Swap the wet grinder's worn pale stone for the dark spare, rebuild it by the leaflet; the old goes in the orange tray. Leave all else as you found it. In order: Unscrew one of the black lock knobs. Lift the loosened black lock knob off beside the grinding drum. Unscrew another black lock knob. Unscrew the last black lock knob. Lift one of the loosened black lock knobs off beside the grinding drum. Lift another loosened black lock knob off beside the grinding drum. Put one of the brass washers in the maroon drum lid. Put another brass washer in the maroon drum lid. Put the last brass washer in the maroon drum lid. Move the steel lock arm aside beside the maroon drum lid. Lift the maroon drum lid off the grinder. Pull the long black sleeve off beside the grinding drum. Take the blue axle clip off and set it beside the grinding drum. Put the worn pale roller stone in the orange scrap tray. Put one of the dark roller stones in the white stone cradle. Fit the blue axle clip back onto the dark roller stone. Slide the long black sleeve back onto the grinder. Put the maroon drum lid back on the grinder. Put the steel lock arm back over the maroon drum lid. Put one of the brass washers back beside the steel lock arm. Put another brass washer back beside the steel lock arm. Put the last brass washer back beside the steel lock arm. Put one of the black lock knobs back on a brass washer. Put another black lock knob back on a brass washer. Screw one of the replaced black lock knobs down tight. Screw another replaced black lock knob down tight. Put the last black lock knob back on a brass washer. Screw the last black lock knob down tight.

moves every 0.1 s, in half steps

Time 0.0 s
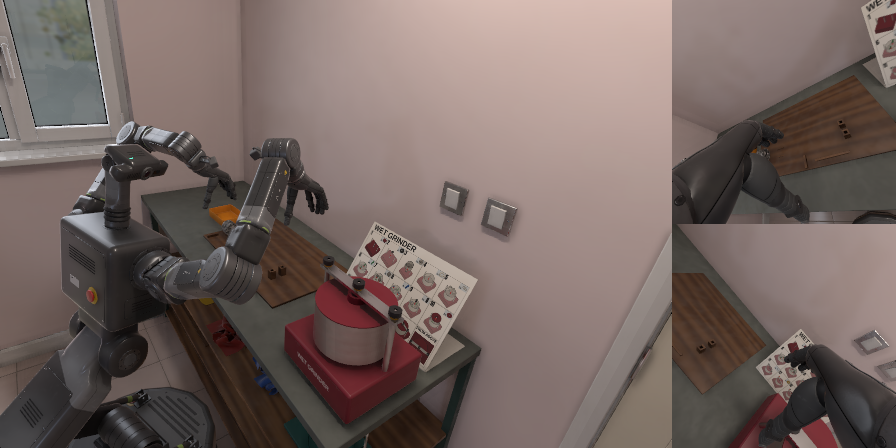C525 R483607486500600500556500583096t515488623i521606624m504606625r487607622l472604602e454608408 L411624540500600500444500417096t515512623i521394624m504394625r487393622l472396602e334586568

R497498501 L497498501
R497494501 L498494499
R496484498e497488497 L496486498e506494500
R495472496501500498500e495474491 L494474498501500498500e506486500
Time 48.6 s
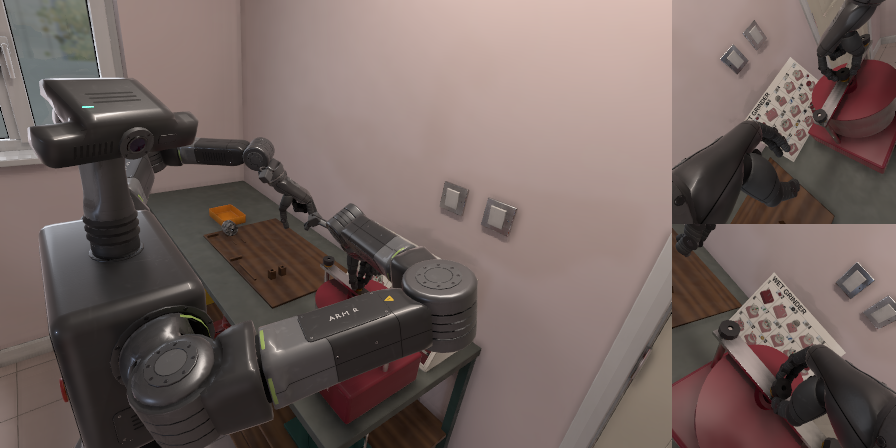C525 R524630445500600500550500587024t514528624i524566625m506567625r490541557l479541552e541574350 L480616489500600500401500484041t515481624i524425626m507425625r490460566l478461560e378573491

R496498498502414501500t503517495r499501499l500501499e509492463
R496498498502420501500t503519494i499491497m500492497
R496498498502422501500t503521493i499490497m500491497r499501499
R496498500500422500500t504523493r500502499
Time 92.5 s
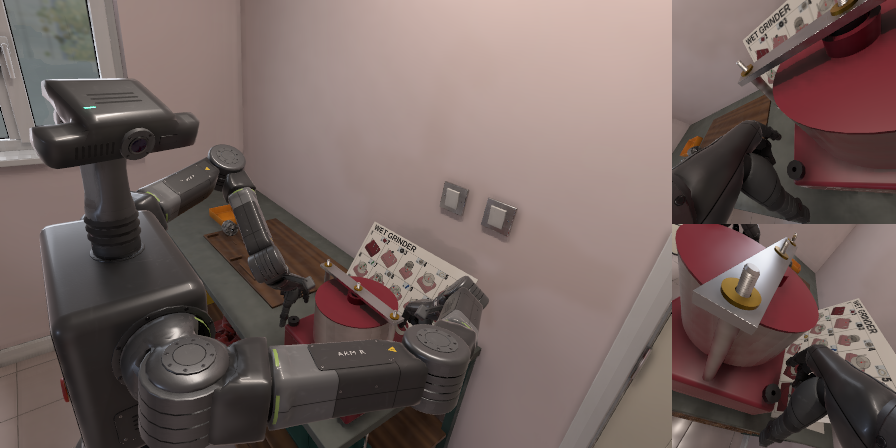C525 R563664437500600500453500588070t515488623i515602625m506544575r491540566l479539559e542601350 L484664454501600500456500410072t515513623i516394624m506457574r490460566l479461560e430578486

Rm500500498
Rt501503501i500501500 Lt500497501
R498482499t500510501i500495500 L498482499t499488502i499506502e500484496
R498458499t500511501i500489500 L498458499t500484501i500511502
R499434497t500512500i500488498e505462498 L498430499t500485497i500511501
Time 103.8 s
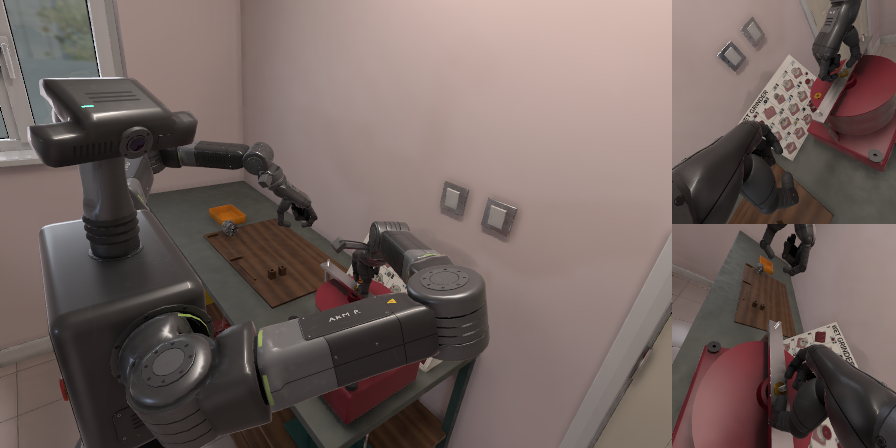C525 R524635445499600500481500598014t517526606i517567608m506544574r490540566l479539560e541573346 L479619490500600500401500485016t517475607i517431608m506456574r490460566l478461559e377573491

R499510497
hold
hold
Rt500503500i500498501
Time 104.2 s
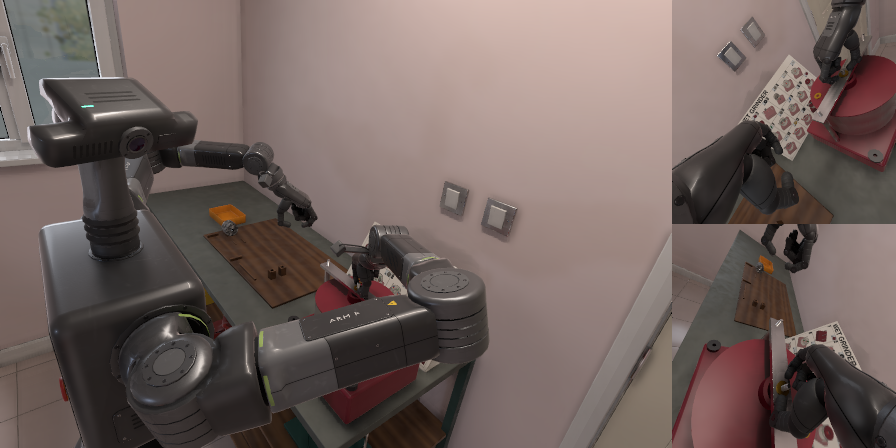C525 R525637445499600500481500598014t517526606i518567607m506544574r490540566l479539560e541574346 L479619490500600500401500485016t517475607i517431608m506456574r490460566l478461559e377573491

Rt500505500i500496501
hold
Ri500496500
Rt500499500i500499500
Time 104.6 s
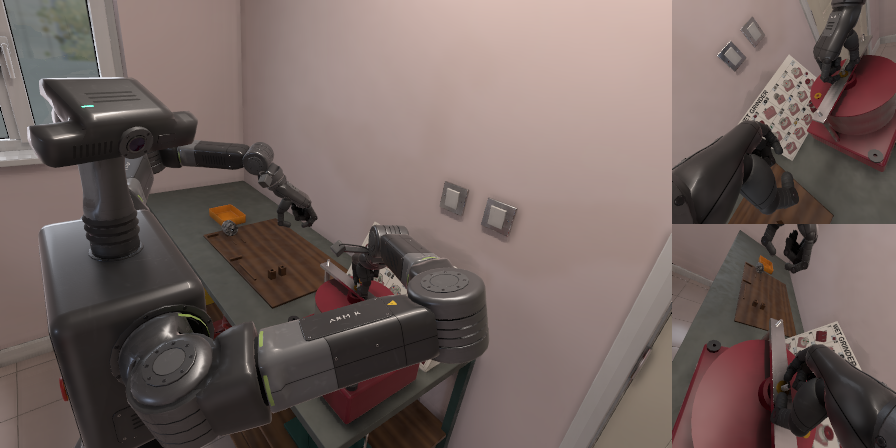C525 R524637445499600500481500598008t517530606i518562607m506544574r490540566l479539560e541574346 L479619490500600500401500485016t517475607i517431608m506456574r490460566l478461559e377573491

Rt500501499i500498499m500500498r500501498l500500498
Rm500500497r500500497l501500497
Rt501503499i501497499m500500497
Rm500500497r500500497l501501497
Ri500496499m500500497r500500497
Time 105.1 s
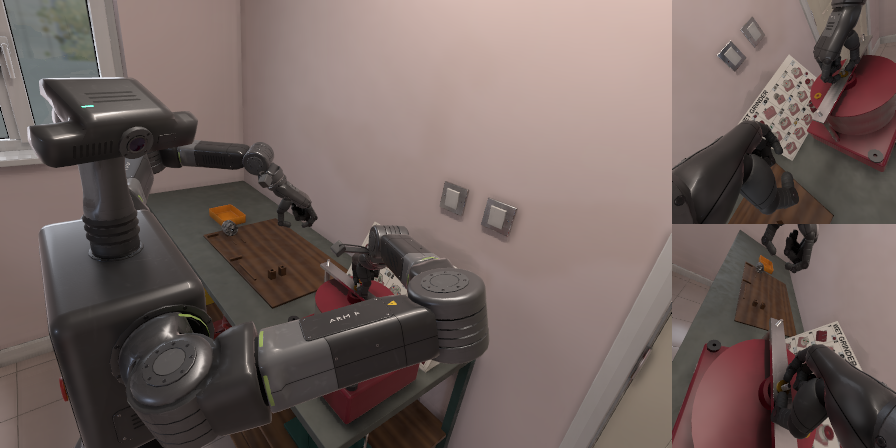C525 R524637445499600500481500598007t518530606i518562607m506544571r490540563l479539557e541574346 L479619490500600500401500485016t517475607i517431608m506456574r490460566l478461559e377573491

Rt500503499i500496499m500500497l500500498
Rm500500497r500500497l500500498
R499494497
R499486497m500500497r500501498l500501498
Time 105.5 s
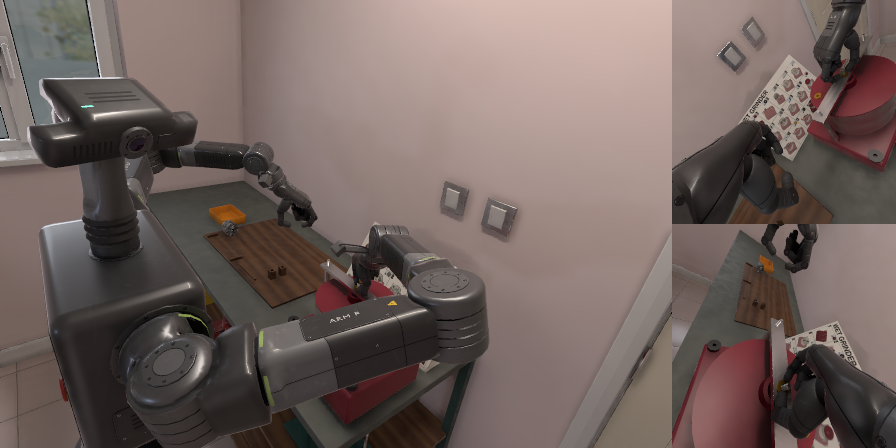C525 R524637445499600500481500598007t518531606i518562607m506544568r490540560l479540554e541574346 L479619490500600500401500485016t517475607i517431608m506456574r490460566l478461559e377573491

R501480498
R499476497
R499472497m500501499r499501499l500501499
R503470499
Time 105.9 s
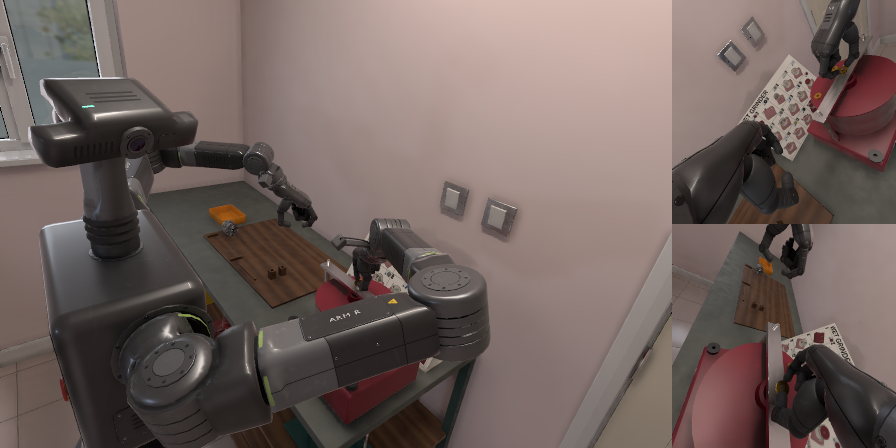C525 R524632445499600500481500598007t518531607i518562608m506544565r490541559l479541552e541572345 L479619490500600500401500485016t517475607i517431608m506456574r490460566l478461559e377573491

R516476509
R530484521e494500521
R551492538
R566502549
